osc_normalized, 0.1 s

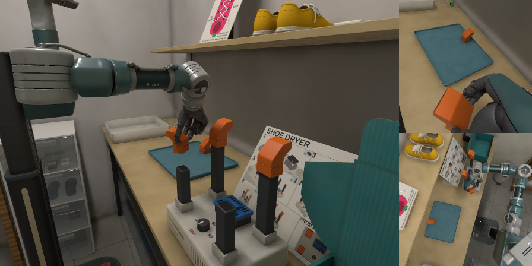R 387 -364 255, -33 18 -93, 78 61 -16, 41, tips 15 18 124, 24 74 125, 6 74 125, -10 43 56, -22 42 51. Base. Camera 93 -1032 497, 45 84 -30, 88 -48 -1

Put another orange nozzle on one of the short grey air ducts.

[-0.047, -0.055, 0.017, -0.001, 0.007, 0.117, 0.47, 0.000, 0.000, 0.000, 0.000, 0.000, 0.000, 0.000, 0.000, 0.000, 0.000, 0.000, 0.000, 0.000, 0.000, 0.000, 0.000, 0.000, 0.000]
